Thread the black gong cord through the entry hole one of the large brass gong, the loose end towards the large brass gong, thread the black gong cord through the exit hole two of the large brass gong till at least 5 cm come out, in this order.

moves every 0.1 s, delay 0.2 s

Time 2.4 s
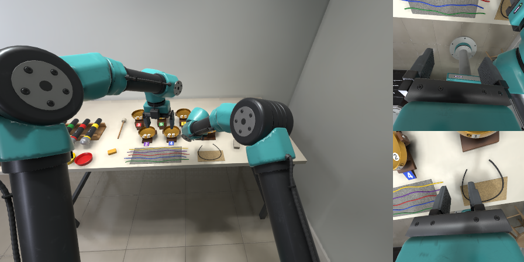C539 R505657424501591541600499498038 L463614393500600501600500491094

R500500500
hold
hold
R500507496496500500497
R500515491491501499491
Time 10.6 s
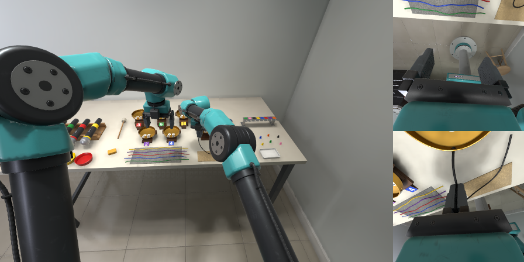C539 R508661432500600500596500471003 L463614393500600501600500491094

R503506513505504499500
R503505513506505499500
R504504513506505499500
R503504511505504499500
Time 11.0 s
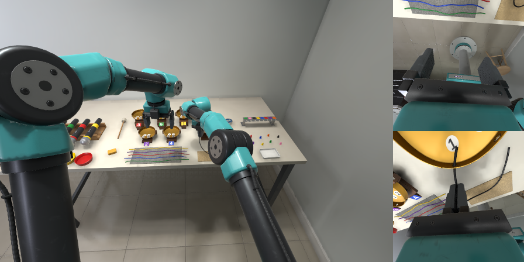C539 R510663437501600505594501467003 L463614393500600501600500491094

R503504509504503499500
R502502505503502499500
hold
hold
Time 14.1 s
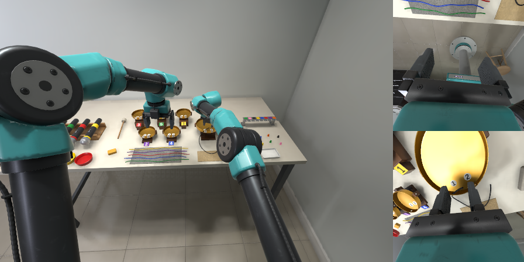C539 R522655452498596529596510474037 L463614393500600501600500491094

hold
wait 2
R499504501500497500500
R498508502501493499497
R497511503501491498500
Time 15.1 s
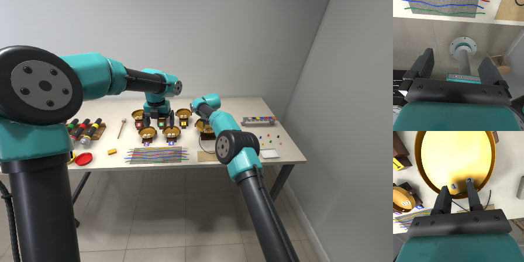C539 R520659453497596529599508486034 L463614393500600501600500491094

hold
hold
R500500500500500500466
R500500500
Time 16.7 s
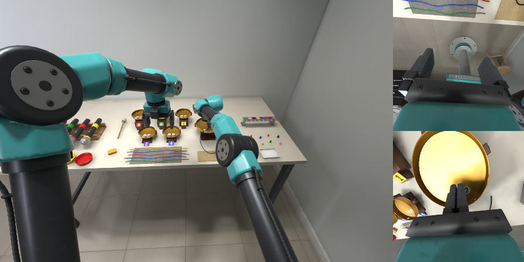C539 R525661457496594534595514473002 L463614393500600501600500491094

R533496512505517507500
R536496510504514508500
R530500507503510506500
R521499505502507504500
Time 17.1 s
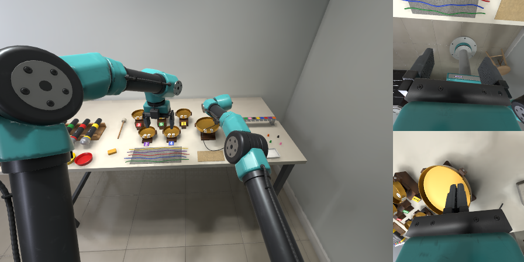C539 R538659462497590543583526451002 L463614393500600501600500491094

R510499503501504502500
R504500501
hold
hold
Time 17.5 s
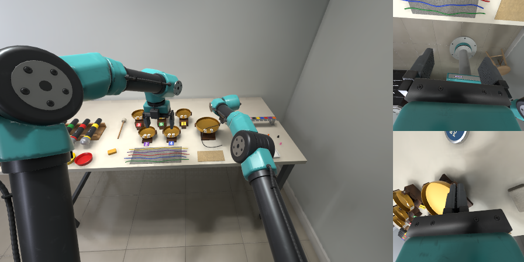C539 R545658464496589545577532444002 L463614393500600501600500491094

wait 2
R500500500500499500520
hold
R500500500500500500500
hold
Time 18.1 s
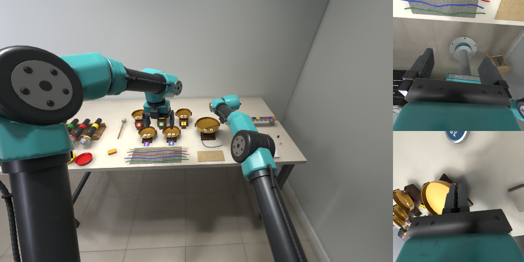C539 R545658464495589546577532445008 L463614393500600501600500491094

hold
hold
R500498499500500500515
R499492496500501500500
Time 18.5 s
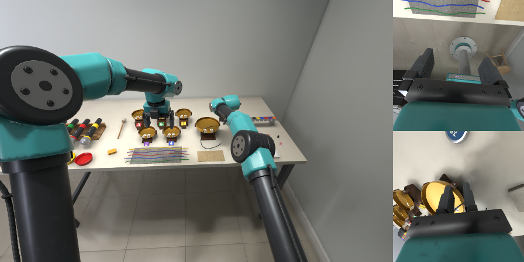C539 R545658464495589546577532445022 L463614393500600501600500491094

R495488493499503501512
R486492491496509504500
R478499490494514506500
R473503488493517507500
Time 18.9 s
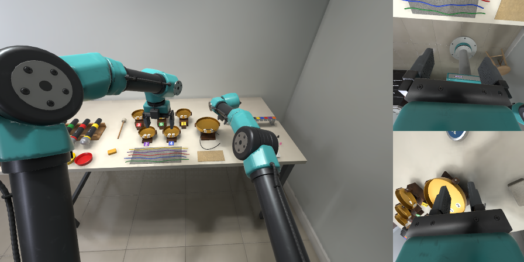C539 R544655462496589545574533442038 L463614393500600501600500491094

R472502488493518507500
R473503489493517507500
R477502491495514506500
R484501493497511505500
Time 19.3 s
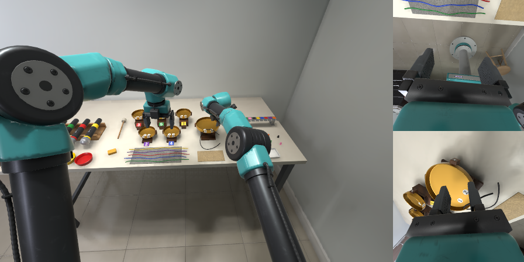C539 R532656457497593537553533422038 L463614393500600501600500491094

R490501495498507504500
R495500498499503502500
R498500500
R499500500
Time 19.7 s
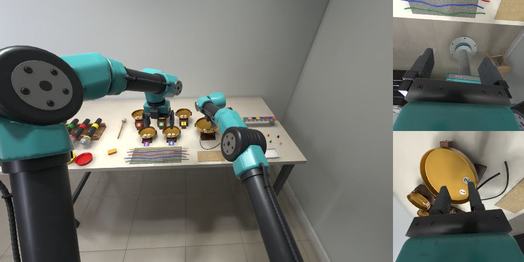C539 R526656454495594533539532414038 L463614393500600501600500491094

hold
hold
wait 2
R500501498498505501500
R500502496496511501496
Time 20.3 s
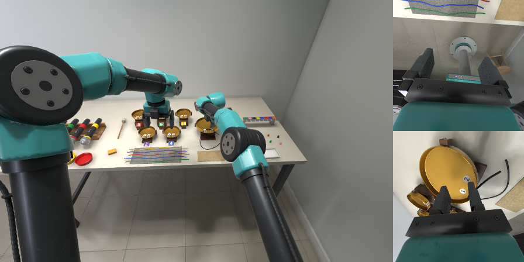C539 R525656454495594533539532414038 L463614393500600501600500491094

R498502494494517502500
R498503493493521503493
R498503492492523504500
R497503491492525505496
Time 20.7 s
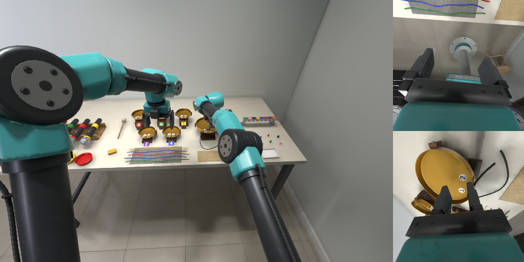C539 R525657452498596527520527406030 L463614393500600501600500491094

R497503491493524506500
R498503492494520506500
R498503494496515505500
R498502496497510503500
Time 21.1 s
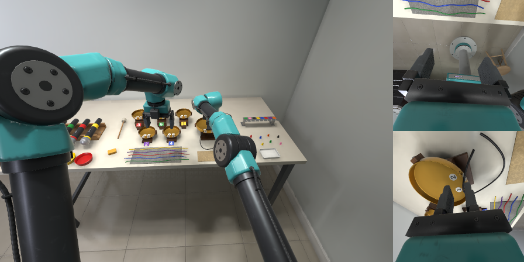C539 R524658449498598518484517403026 L463614393500600501600500491094

R500500498498505501500
R500501500499502501500
R500499500
hold
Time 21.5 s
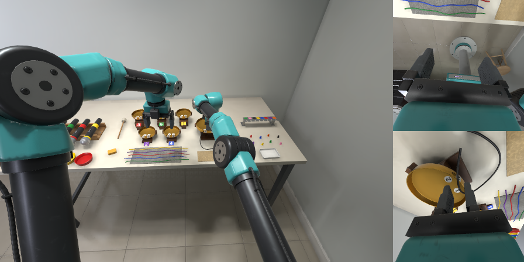C539 R523659447496599514471513405026 L463614393500600501600500491094

hold
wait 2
R500502500500500499492
R500504500500500499487
R500504500
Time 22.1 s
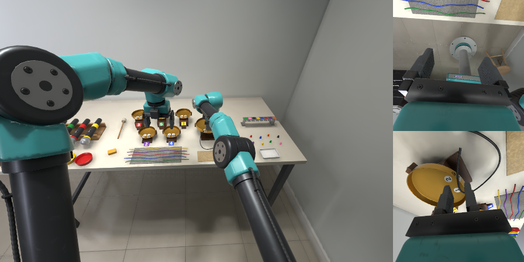C539 R523659447496599514471512405026 L463614393500600501600500491094

R501504501500500500495
R500505501
R500505500
R500504500
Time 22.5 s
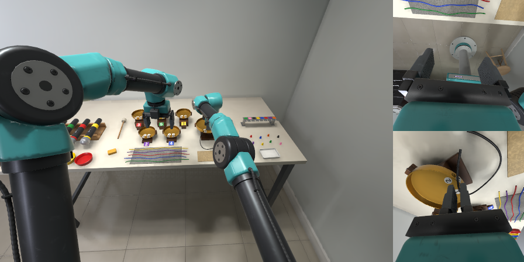C539 R523660448497599514471513405011 L463614393500600501600500491094

R500504501
hold
R500501500
R500501500500499500489
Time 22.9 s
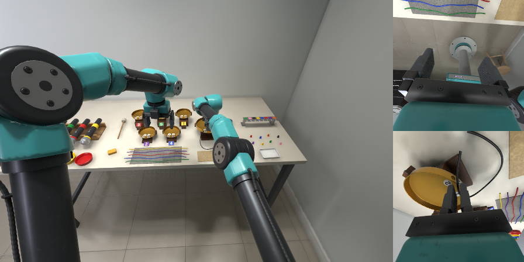C539 R523662448497599514471513405011 L463614393500600501600500491094

hold
R500501501500500500500
hold
hold
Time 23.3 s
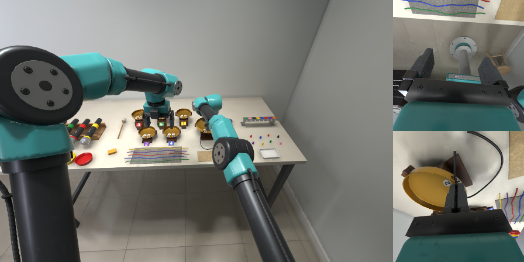C539 R523662448497599514472512405003 L463614393500600501600500491094

hold
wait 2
R498497503504502498500
R495491507508504496500
R492485513513506495500
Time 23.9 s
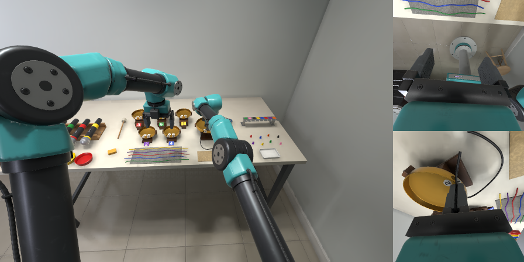C539 R523662448497599514471512405003 L463614393500600501600500491094

R489484519516508496500
R487487524519511498500
R488493527519514500500
R493499520515516503500
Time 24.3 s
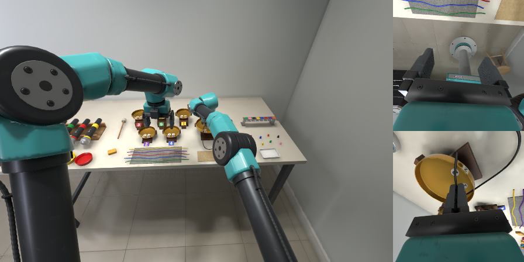C539 R520657453505595530464530412003 L463614393500600501600500491094

R498504512510516504500
R502503506506512504500
R502503503502507504500
R502500501501504503500
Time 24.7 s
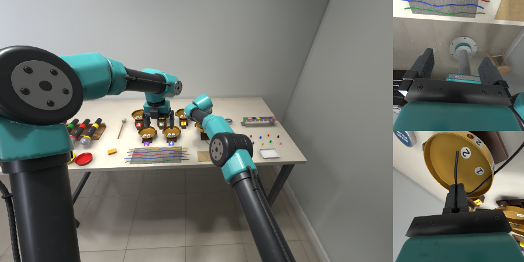C539 R517656461512587548445546430003 L463614393500600501600500491094

hold
R501499500
hold
hold
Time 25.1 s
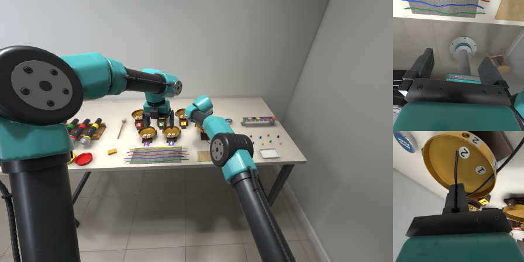C539 R518657462512586550439546436003 L463614393500600501600500491094

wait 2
R500500496
R499501493
R500500491
R500502491
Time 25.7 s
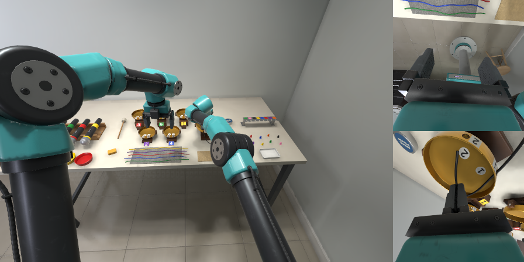C539 R518657461512586550439546436003 L463614393500600501600500491094

R502501492
R504504493
R506504494499502500500
R506506495499503501500
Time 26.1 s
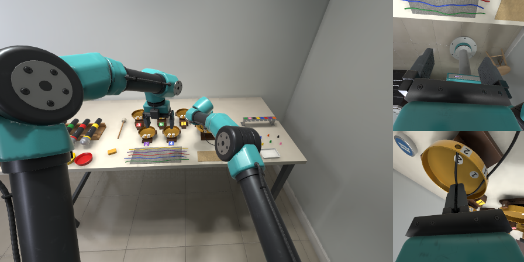C539 R518658458512586550439546436003 L463614393500600501600500491094

R505505497499505501500
R505504499499507501500
R504503499499508501500
R505502499498508501500
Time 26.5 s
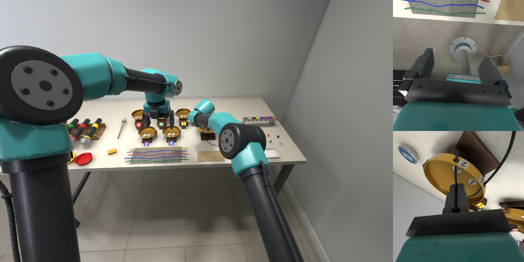C539 R520659456513586549436545437003 L463614393500600501600500491094

R505503499498508501500
R504504499499508501500
R504503499499508501500
R504502499499508502500
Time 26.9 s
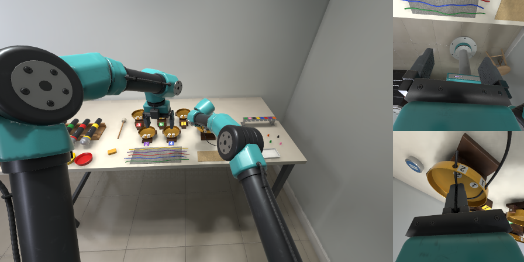C539 R522660455517588545429542444003 L463614393500600501600500491094

R505502499499508502500
R505503499499508501500
R504503499499508501500
R504503499499507501500
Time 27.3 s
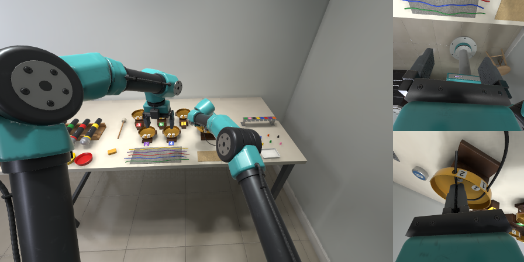C539 R524662455521589541420539454003 L463614393500600501600500491094

R504502499499506501500
R503502500499506501500
hold
R500501500
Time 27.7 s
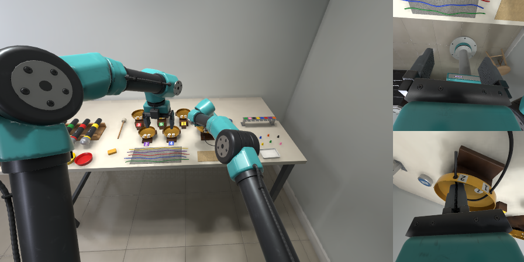C539 R526663454523590537415537463003 L463614393500600501600500491094

hold
hold
R500500500500500501510
R500500500500500501509
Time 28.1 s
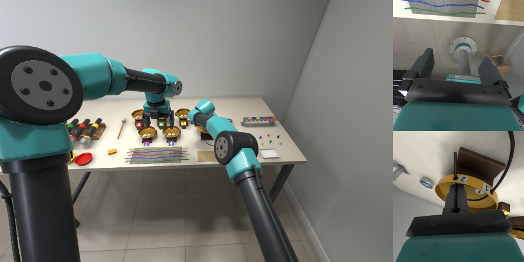C539 R526663454524590536414537465003 L463614393500600501600500491094

R500500500500500500500
hold
R500497500500500500509
R500491501500500501500
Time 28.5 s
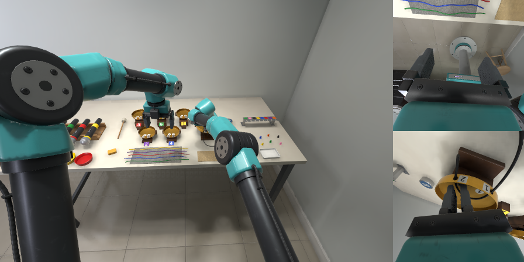C539 R526663454524590536414536465012 L463614393500600501600500491094

R499489502499499504510
R499493501499499506500
R500496500499498507500
R500496500499498508500
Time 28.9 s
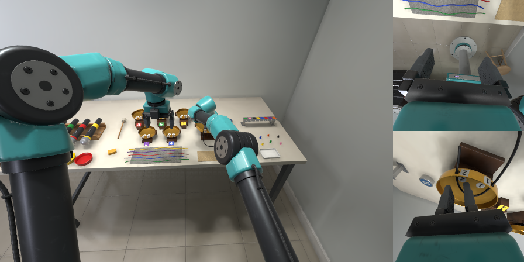C539 R526660455520591535413533464022 L463614393500600501600500491094

R500496500499498509505
R501497500499498509500
R501497500499498508500
R500497500499498508500
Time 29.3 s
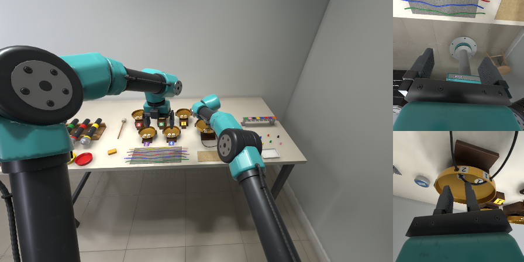C539 R526659455507593535410522461027 L463614393500600501600500491094

R502497495496498507505
R507499487492498504500
R510501481488498500503
R511502479487498498500
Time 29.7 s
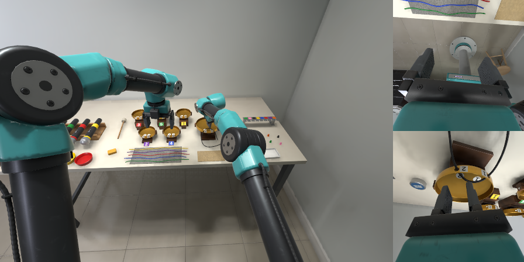C539 R527658453496595531410510458032 L463614393500600501600500491094

R510503482489499498500
R507501486492500499500
R504501491494500499500
hold
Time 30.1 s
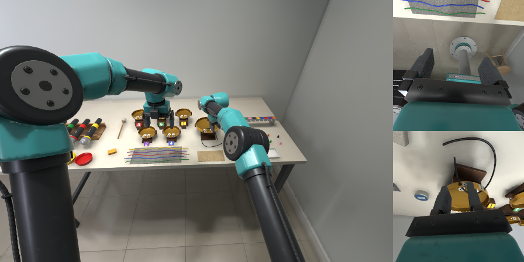C539 R531659445497599514411504455035 L463614393500600501600500491094

hold
hold
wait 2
R500492500501500500507
R501482500501500499518
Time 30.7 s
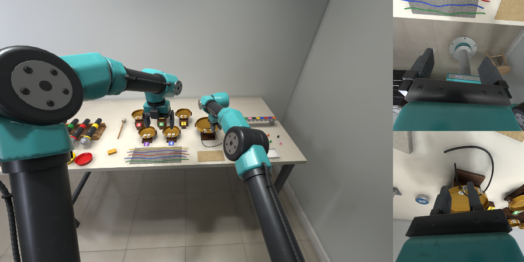C539 R532659444498599511411503455035 L463614393500600501600500491094

R502471500502500499500
R504465500502500500516
R509458500503500500500
R514459499503500499510
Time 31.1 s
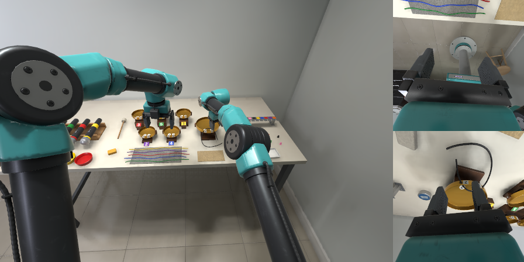C539 R532652443499599512411505455053 L463614393500600501600500491094

R515461499503500499500
R513467499503501500503
R509476499
R507483499501500500500
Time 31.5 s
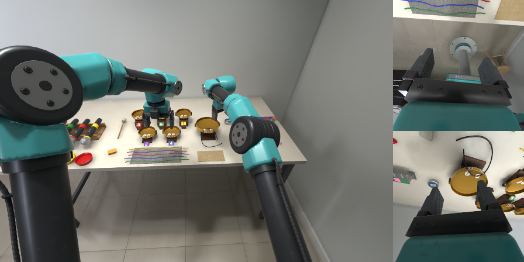C539 R538634443500599517411507455072 L463614393500600501600500491094

R503493500
R502497500501500500500
hold
hold
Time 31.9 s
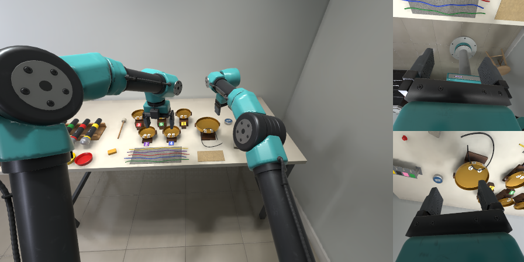C539 R541626443500598519411508456075 L463614393500600501600500491094

hold
hold
hold
hold
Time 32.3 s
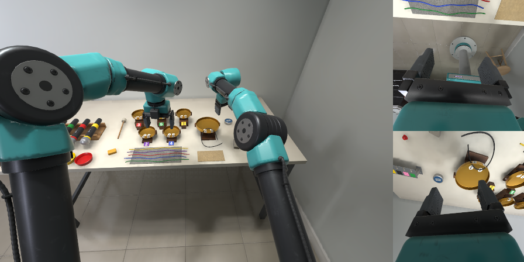C539 R541626443500598520411509456075 L463614393500600501600500491094

hold
hold
hold
hold
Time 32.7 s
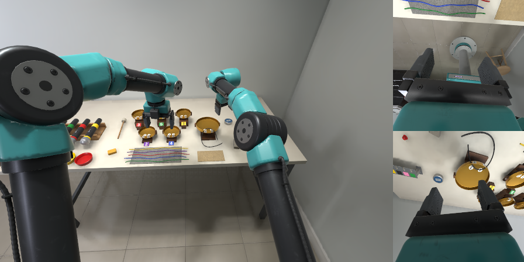C539 R541626443500598519411509456075 L463614393500600501600500491094

hold
hold
hold
hold
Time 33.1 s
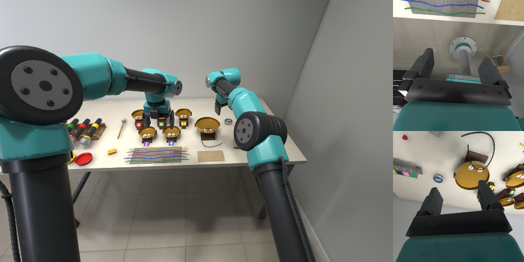C539 R541626443500598519411509456075 L463614393500600501600500491094

done
